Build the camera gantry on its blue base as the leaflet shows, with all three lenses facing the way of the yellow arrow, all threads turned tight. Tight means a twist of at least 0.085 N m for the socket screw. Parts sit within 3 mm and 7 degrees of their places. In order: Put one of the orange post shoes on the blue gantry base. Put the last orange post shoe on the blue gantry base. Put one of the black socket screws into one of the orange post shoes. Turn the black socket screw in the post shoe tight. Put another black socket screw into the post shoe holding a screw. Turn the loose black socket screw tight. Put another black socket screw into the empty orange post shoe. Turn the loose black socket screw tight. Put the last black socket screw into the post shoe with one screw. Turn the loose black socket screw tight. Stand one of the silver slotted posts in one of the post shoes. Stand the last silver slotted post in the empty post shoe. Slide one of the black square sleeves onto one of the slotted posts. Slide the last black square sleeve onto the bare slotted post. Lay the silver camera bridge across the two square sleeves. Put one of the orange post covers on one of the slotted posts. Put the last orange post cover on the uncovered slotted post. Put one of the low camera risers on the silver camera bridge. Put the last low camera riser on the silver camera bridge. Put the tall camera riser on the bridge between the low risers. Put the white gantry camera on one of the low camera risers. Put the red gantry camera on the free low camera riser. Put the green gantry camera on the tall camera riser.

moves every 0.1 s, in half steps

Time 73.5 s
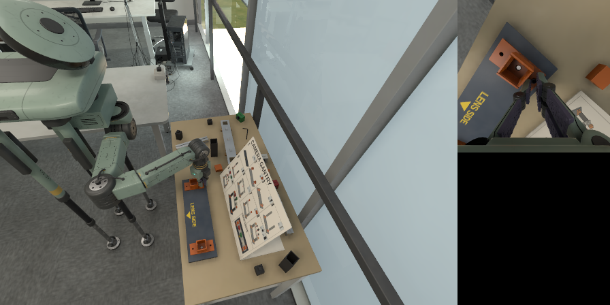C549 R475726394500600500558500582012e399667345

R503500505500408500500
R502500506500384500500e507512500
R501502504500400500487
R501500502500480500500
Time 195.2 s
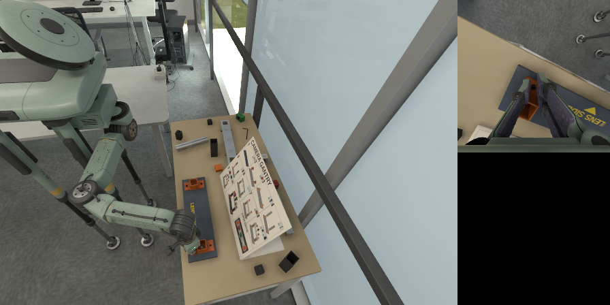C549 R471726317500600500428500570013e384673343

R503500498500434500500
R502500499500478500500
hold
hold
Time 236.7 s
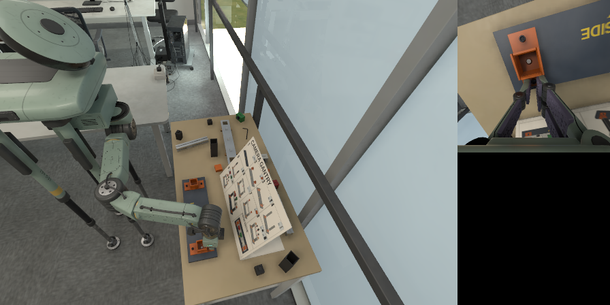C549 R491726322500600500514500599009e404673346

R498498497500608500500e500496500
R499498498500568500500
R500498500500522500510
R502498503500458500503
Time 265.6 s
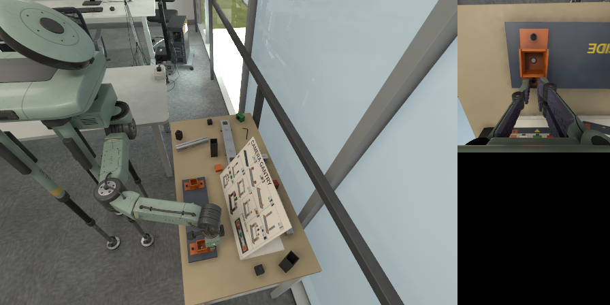C549 R491726322500600500479500598013e404673346

R500500497500550500500e503494500
R501500494500592500500
R498500494500612500500e503494500
R497500495502606499500
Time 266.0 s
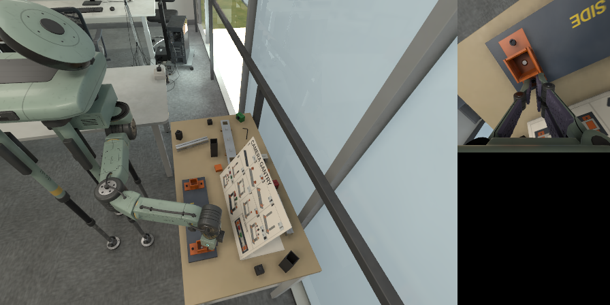C549 R491726321500600499537501593008e404672346

R498500497500568500500
R500500500500526500504
R500500503500490500500
R500500503500468500500
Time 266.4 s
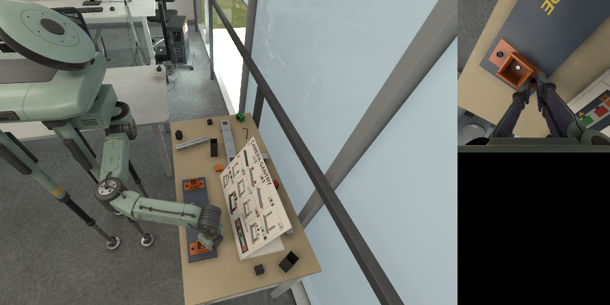C549 R491726321500600500560500580012e404673346

R501500502500460500500
R501500502500462500500e500496500
R501500502500460500500
R501500502500456500500
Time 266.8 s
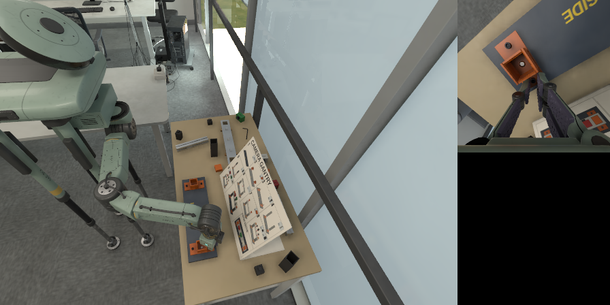C549 R491726322500600500533500594012e404673346

R501502504500430500500
R501500504500416500488e500494500
R500500500500484500500
R499498496500570500500
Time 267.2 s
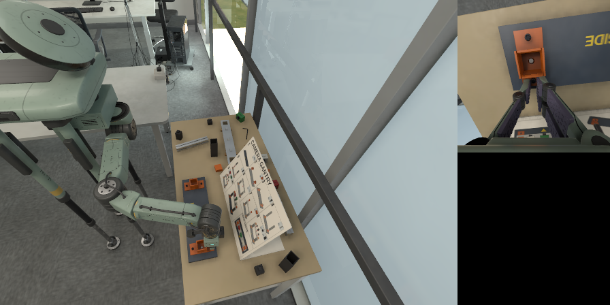C549 R491726322500600500497500600010e404672346

R499498496500606500500e504500499
R498498497500606500500
R499498498500570500500
R500498500500524500510
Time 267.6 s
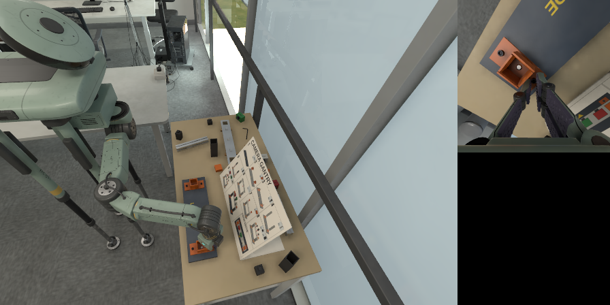C549 R491726321500600499561501579009e404673346

R500500500500490500504
hold
hold
R500500500
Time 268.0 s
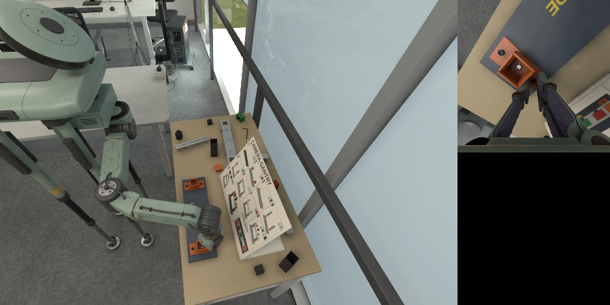C549 R491726321500600500557500582013e404673346

hold
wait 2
R500496500500484500500
R502494503500442500500
R502494506500408500500e500492500
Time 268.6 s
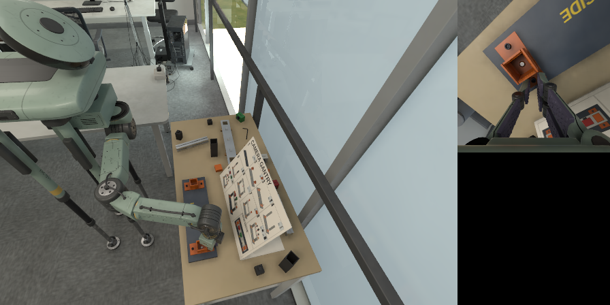C549 R491726322500600500531500595013e404674346

R502498506500398500500
R501498504500412500500
R500500503500452500500
hold
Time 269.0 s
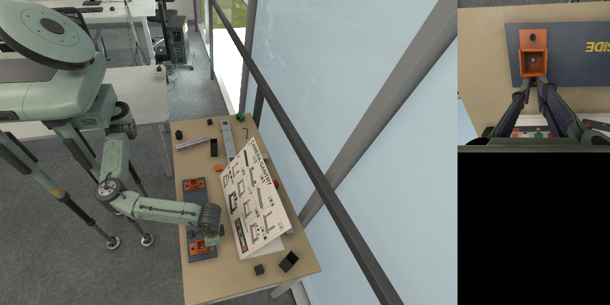C549 R491725322500600500481500598013e404673346

hold
hold
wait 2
R500504500
R500506500
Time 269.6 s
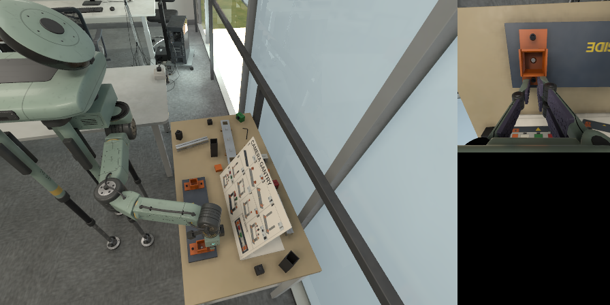C549 R491726322500600500481500598013e404673346

hold
hold
R500500500500500500487
R500500500501504502500
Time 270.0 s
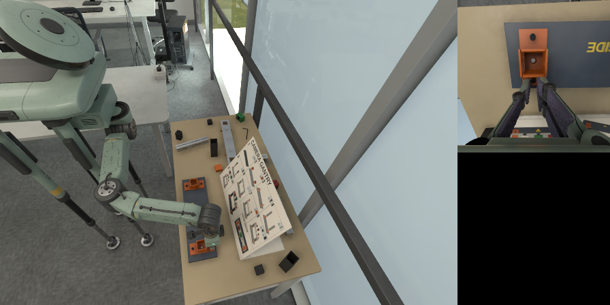C549 R491726322500600500482500598010e404674346

R500500500501508502500
R500500500500516500500e502494499
R499500498500526500500
R499500498500532500500
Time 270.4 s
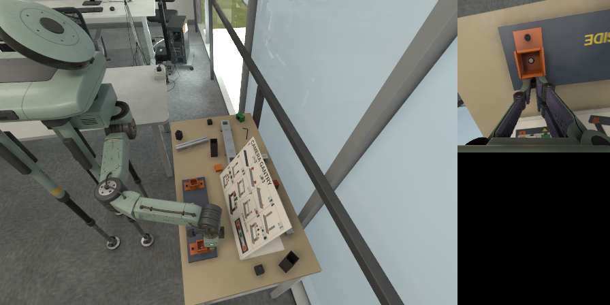C549 R491726322500600500496500600009e404673346

R499500498500534500500
R500500500500526500500
R500498500500518500500
R500498500500514500500
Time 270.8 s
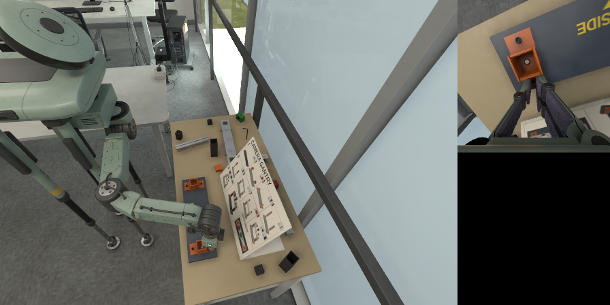C549 R491726322500600500515500599008e405674346

R500498500502512499500
R500498500502512499500
R500498500500514500500e500492500
R500498500500522500500
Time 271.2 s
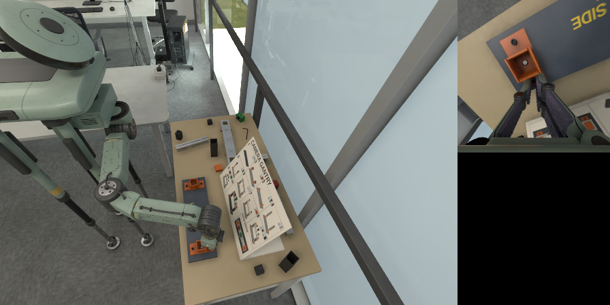C549 R491726321500600500526500597008e404673346

R499498498500532500500
R499498498500536500500
R499498498500536500500
R499498498500528500500
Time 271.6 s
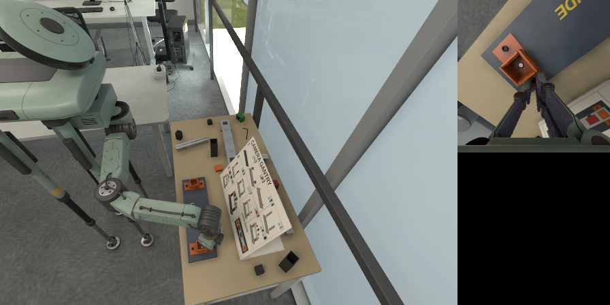C549 R491726321500600500549500587008e404674346

R500500500500496500500
hold
hold
hold
hold
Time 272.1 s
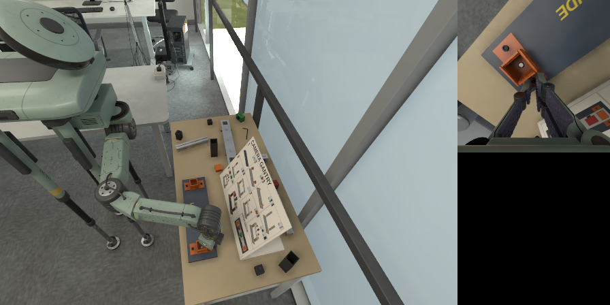C549 R491726321500600500546500589008e404674346

R500500500500498500510
R500500500500498500506
hold
R500500500500500500500
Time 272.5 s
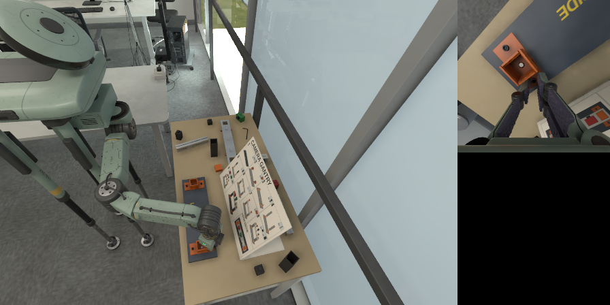C549 R491726321500600500545500589014e404674346

R500496500
R500472500
R498448504
R495434531498496504500e497460502
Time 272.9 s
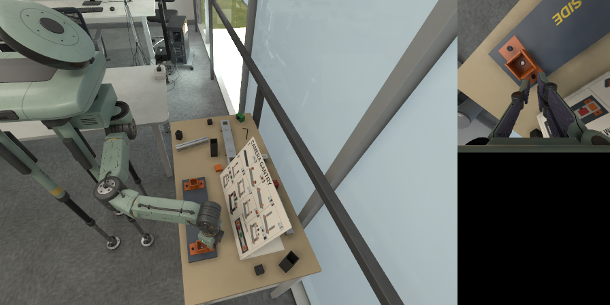C549 R491720321500600500545500589014e405671346

R490432566496490508500e494456502
R484450596496486512500e492458503
R481472616496484515538e492450506
R478488623497482517500e501436512
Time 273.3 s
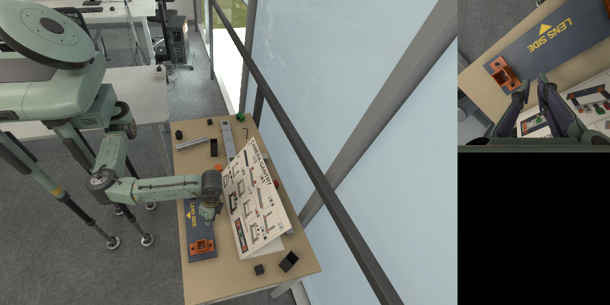C549 R487709344492599495534508594015e402661347

R478494623498480518500e513440515
R478496625497478519500e526460516
R480498624498478521500e539478517
R481500626499478523500e550486519
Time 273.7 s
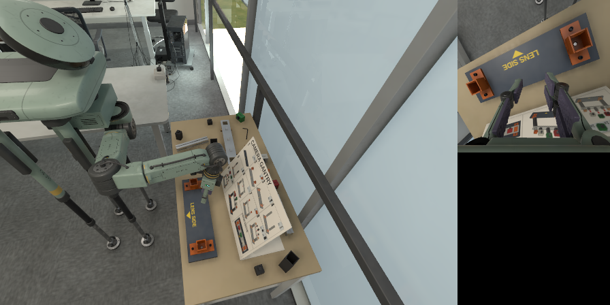C549 R482708370479597489517515597046e407651350

R479500627499476523500e560488524
R478500625500476524500e568490528
R479500627500476524500e574470543
R481502626501478526500e578464553
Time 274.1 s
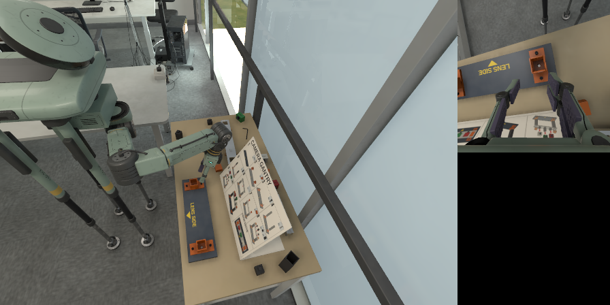C549 R477708397465592482496518598052e421647357

R479500627503478525500e582482555
R478500623503480525500e582502555
R478500625503480525500e587510561
R480502624504480524500e583514566
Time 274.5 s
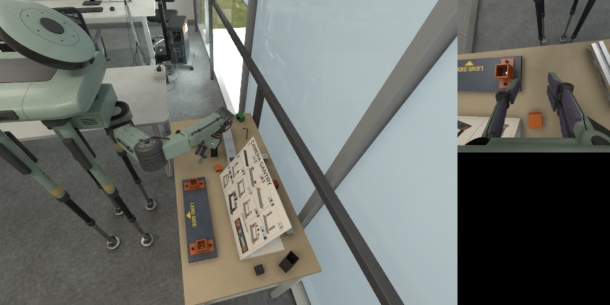C549 R471708424452584476477515596052e438645370

R481504626504482524500e584520575
R481508623506484523500e579524581
R478510625506484523500
R478518623505486521500e567526592
